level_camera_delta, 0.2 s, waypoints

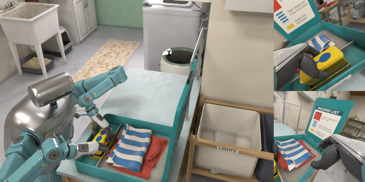R -198 870 783, 25 86 44, 96 -29 2, 49, tips 15 15 124, 21 79 125, 4 79 125. L -227 1014 1014, -10 97 -21, -94 -2 35, 56, tips 14 -11 124, 21 -82 125, 4 -83 126. Base. Camera 1893, -2 57 82, 100 4 0

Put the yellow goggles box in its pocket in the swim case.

R500500500500500500501t500500500i500500500m500500500 L499506500500500500485t501494500i500504500m500503499 B500500500
